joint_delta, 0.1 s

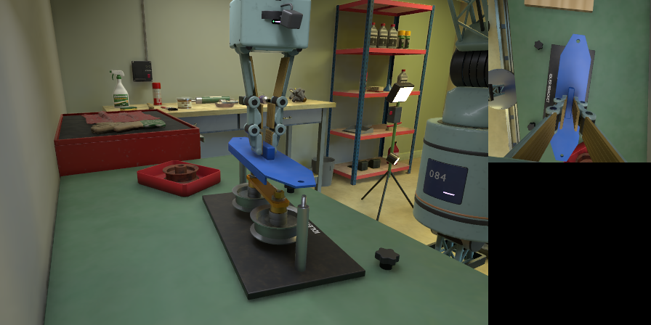R joints -4 36 99 -1 44 105, 818 60 185, 2 0 -100, 98 -18 2, 14. Torso joints 160. Camera 1119 573 314, -43 -86 -28, -89 45 0

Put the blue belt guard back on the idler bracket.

R500506501504504498486
